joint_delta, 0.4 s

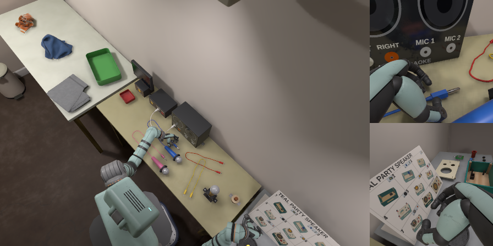R joints 35 12 8 121 40 -136 138, 534 -296 292, 66 30 -69, 26 -95 -17, 13, tips 14 21 90, 14 58 92, 5 36 63. L joints 11 13 36 84 81 -89 20, 453 373 17, 11 -69 -71, -97 -23 7, 16, tips 14 -19 90, 15 -59 91, 5 -37 63. Torso joints 302. Base. Camera 136 -146 1464, 28 39 -88, 86 -50 6

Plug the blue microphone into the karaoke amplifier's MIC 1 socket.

R500500499499500501500501t499500500i500501500m500500499 L489503464477493557472500t500500500i500501500m500500500 B500500500
